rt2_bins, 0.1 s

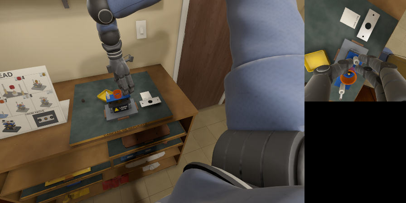R 630 -236 154, -8 -4 -100, -99 -11 8, 6, tips 0 -15 177, 15 17 179, -15 10 177. Base. Camera 123 -53 588, 58 -41 -70, -57 -82 0

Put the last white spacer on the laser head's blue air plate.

0 128 127 136 128 128 126 229 128 125 128 128 130 128 128 131 128 128 128 128
